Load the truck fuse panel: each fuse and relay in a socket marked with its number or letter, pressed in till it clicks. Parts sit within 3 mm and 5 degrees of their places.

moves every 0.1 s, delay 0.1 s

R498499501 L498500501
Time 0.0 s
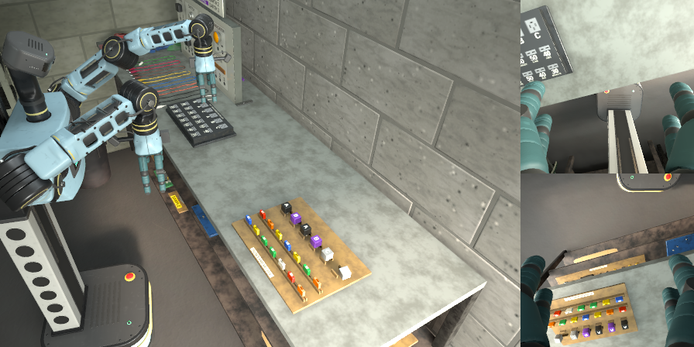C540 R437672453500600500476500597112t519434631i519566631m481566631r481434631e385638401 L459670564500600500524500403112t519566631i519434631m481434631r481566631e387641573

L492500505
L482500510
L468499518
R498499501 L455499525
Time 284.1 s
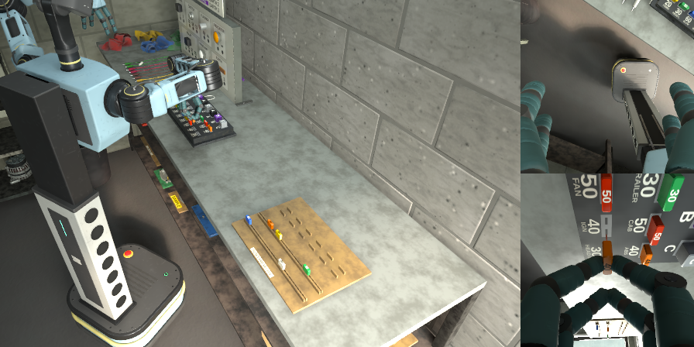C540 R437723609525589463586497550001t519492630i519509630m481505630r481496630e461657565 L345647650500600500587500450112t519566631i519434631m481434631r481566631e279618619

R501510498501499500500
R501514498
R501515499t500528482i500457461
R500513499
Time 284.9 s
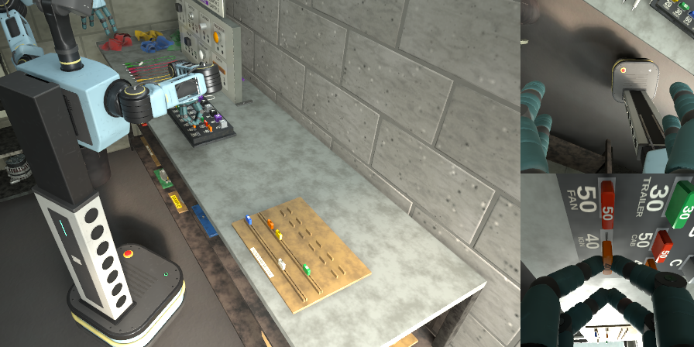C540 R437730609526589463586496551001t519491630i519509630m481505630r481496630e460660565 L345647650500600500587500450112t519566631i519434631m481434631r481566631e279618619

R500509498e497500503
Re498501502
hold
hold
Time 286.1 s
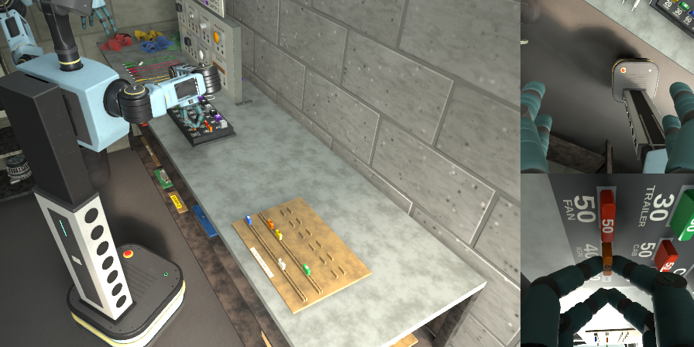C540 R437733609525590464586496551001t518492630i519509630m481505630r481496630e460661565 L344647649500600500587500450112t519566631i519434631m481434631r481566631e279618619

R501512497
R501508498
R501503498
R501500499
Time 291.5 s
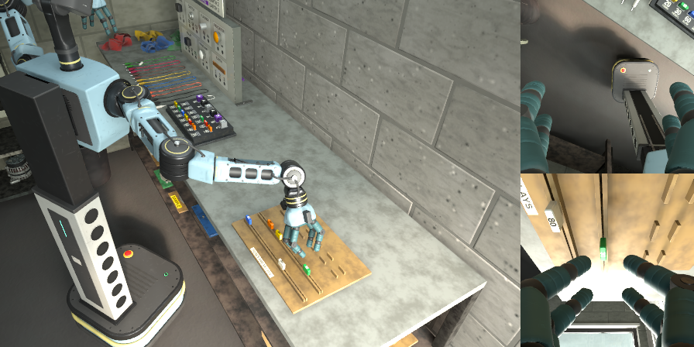C540 R541726432522590462587500550029t518478631i519523631m481523631r481477631e454665460 L345647649500600500587500450112t519566631i519434631m481434631r481566631e279617619

R507515479
R503513488
hold
hold
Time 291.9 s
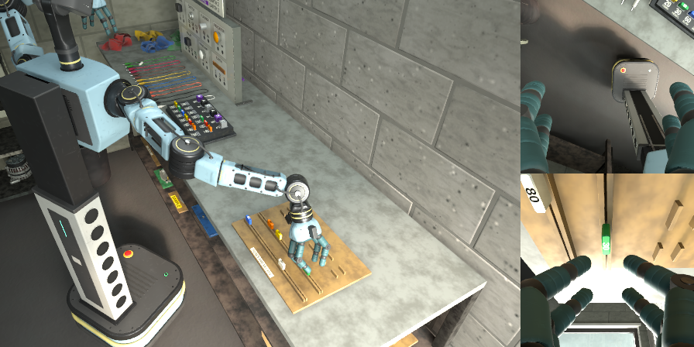C540 R543731426522589461587500550029t518478631i519523631m481523631r481477631e457667463 L345647649500600500587500450112t519566631i519434631m481434631r481566631e279617619

R499500499
hold
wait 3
R498499501
hold
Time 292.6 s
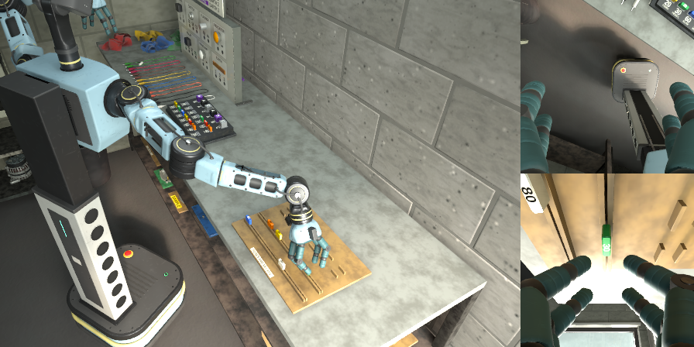C540 R544731426522589461587500550029t518478631i519523631m481523631r481477631e457667463 L345647649500600500587500450112t519566631i519434631m481434631r481566631e279617619

hold
R498499500
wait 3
R498507499t500504500i500496500m500496500r500504500
R498513499
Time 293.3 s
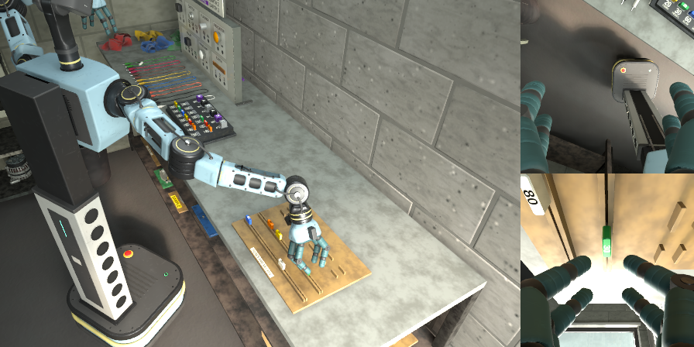C540 R543731427522589461587500550029t518478631i519523631m481523631r481477631e457667462 L345647649500600500587500450112t519566631i519434631m481434631r481566631e279617619

R499516500500500499500t500504500i500496500r500504500
R499512501t500504500i500496500m500496500r500504500
R499507500t500504500i500496500r500504500
Rt500504500i500496500m500496500r500504500
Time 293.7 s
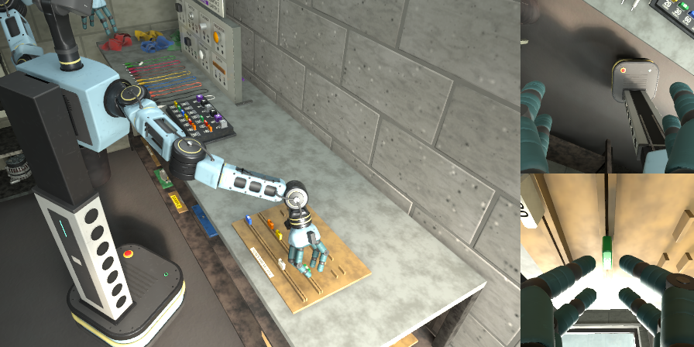C540 R543736426523589460587500550018t518483631i519518631m481518630r481482631e458669463 L345647649500600500587500450112t519566631i519434631m481434631r481566631e279617619

Rt500504500i500496500r500504500
Rt500504500i500496500m500496500r500504500
Rt500504500i500496500r500504500
Rt500504500i500496500m500496500r500504500
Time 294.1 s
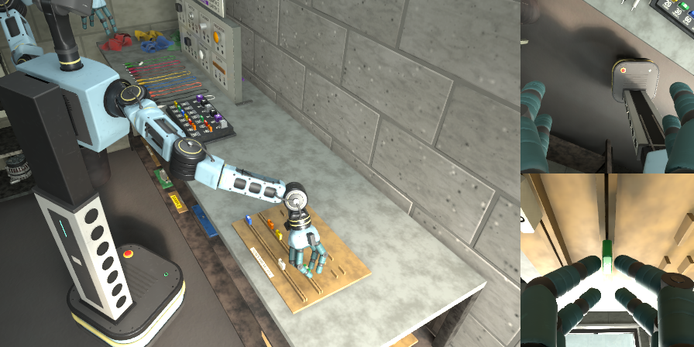C540 R543737426523589461587500550009t518488631i519513631m481514630r481487631e458669463 L345647649500600500587500450112t519566631i519434631m481434631r481566631e279617619

Rt500504500i500496500r500504500
Rt500499500i500501500m500496500r500504500
R498494500r500504501
R499488500m500496501r500504501
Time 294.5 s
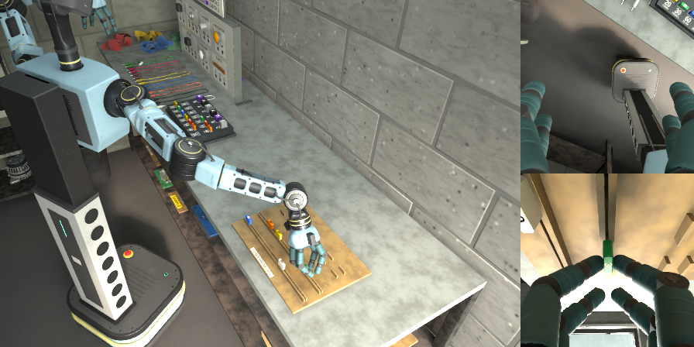C540 R543737426523589461587500550007t518489631i519513631m481510630r481491631e458669463 L345647649500600500587500450112t519566631i519434631m481434631r481566631e279617620

R499480500r500504500
R499475500m500496501
R498474500t500506498i500491497m500492496r500509496
R498477500t500518491i500473486m500474484r500527483
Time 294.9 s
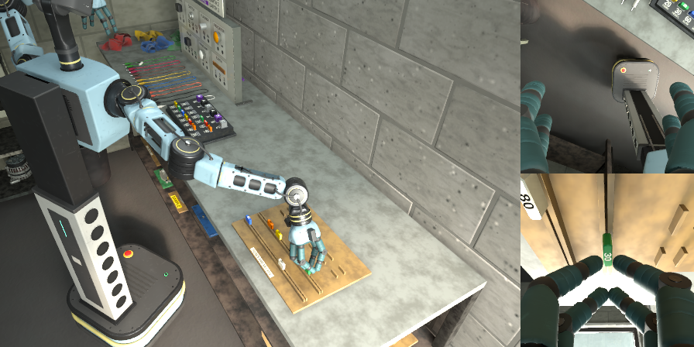C540 R543730426523589461587500550008t518489631i519513631m481508632r481494632e456666462 L345647649500600500587500450112t519566631i519434631m481434631r481566631e279617620

R499485499t500504501i500496501m500497500r500502500
R499492500t500500502i500500502m500498500
Rt500501502
Rt500505498i500493497m500490495r500510495
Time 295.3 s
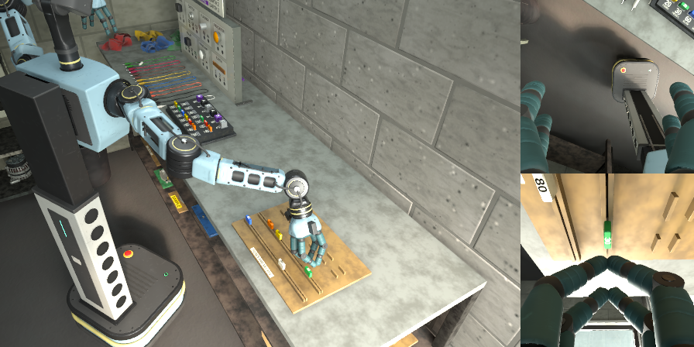C540 R543726426523589461587500550000t518493631i519507631m481507632r481494632e456665461 L345647649500600500587500450112t519566631i519434631m481434631r481566631e279617619

Rt500518490i500474485m500471483r500528482
Rt500521486i500469478m500466476r500533476
R500500498t500517489i500474482m500471480r500528480
R502502495t500502496i500491493m500490492r500510491
R503506494t500486501i500512500m500512499r500488499
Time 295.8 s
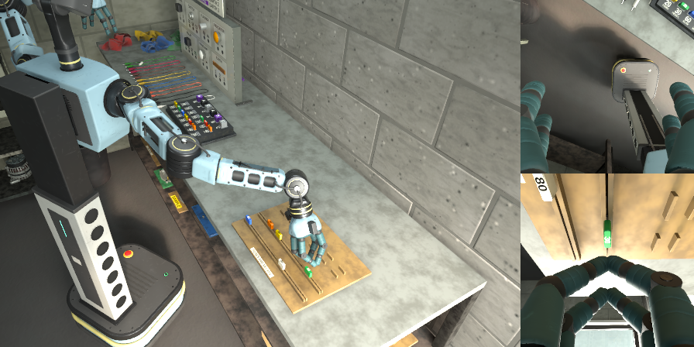C540 R544726426523589461587500550000t518495629i519505629m481505631r481495631e456665461 L345647649500600500587500450112t519566631i519434631m481434631r481566631e279617620

R502511495t500480502i500520502m500520501r500480501
R500513497499500500500r500481502
R499511499t500491501i500512502m500512501r500488501
R498507499t500498500i500504500
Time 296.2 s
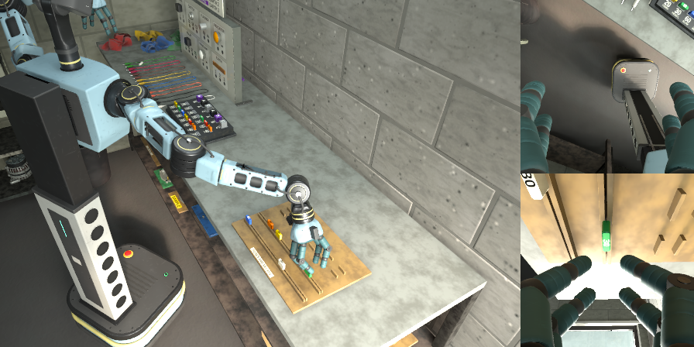C540 R544730425523589460587500550031t518476631i519523631m481523631r481477631e458666463 L345647649500600500587500450112t519566631i519434631m481434631r481566631e279617620

Rm500501500r500499500
R499501500
R499500500t500501500r500501500
Rm500499500
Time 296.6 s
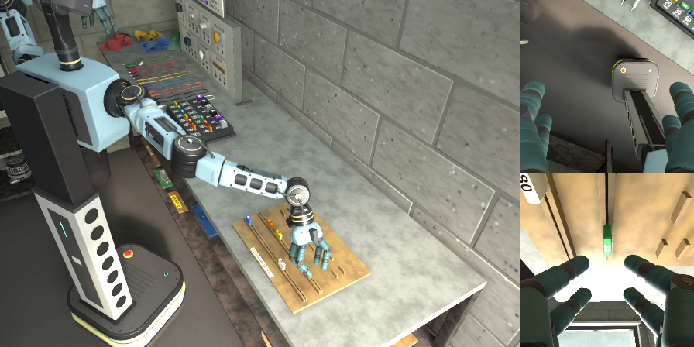C540 R544731425523589460587500550031t518476631i519524631m481524631r481476631e459667464 L345647649500600500587500450112t519566631i519434631m481434631r481566631e279617620

hold
R499500500t500505500i500495500m500495500r500505500
R498506500m500495500
R498512500t500505500m500495500r500505500
R498515500t500505500i500495500m500495500r500505500
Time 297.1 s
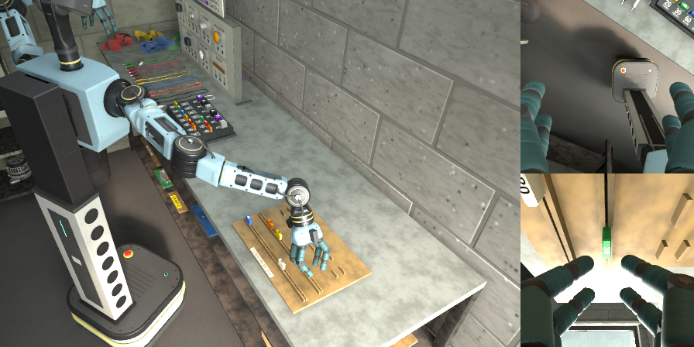C540 R544733425523589460587500550022t518481631i519520631m481519631r481481631e459667464 L345647649500600500587500450112t519566631i519434631m481434631r481566631e279617620

R499512500t500505500i500495500m500495500r500505500
R499507500t500505500i500495500m500495500r500505500
Rt500505500i500495500m500495500r500505500
Rt500505500i500495500m500495500r500505500
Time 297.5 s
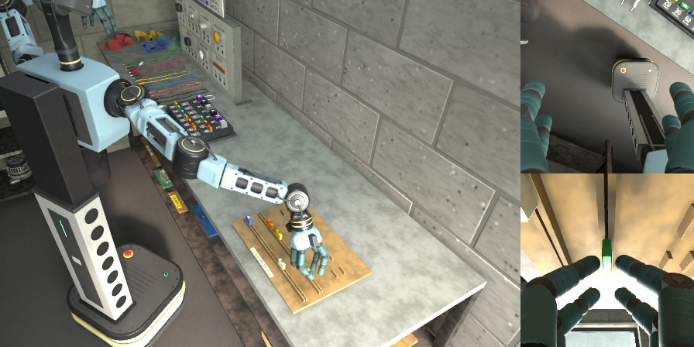C540 R544737425523589460587500550011t518487631i519514631m481514631r481486631e460669465 L345647649500600500587500450112t519566631i519434631m481434631r481566631e279617620

Rt500505500i500495500m500495500r500505500
Rt500505500i500495500m500495500r500505500
Rt501500500i500501500m500495500r500505500
Rm500495500r500505500
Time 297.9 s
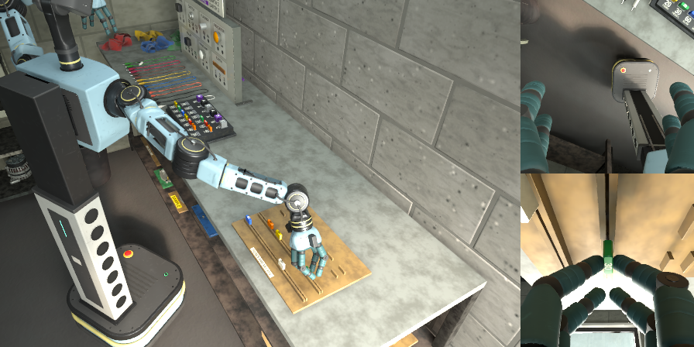C540 R544736425523589460587500550006t518490632i519512632m481508631r481492631e460669465 L345647649500600500587500450112t519566631i519434631m481434631r481566631e279617620

R499499500t500509496i500488495m500490495r500509495
R499495500t500522489i500469483m500474483r500526483
R499489500t500530480i500457467m500462467r500538467
R499480500t500531477i500456462m500461463r500540463
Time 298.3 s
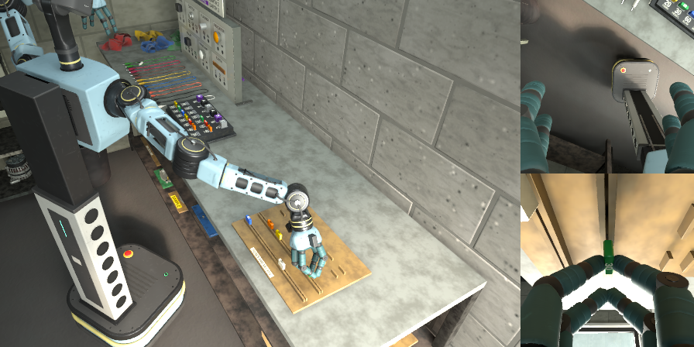C540 R544735425523589460587500550002t519493631i519511631m481505630r481495630e459668464 L345647649500600500587500450112t519566631i519434631m481434631r481566631e279617620

R499474500t500531478m500461464r500539464
R499473500t500530479
R498477499
R498485499
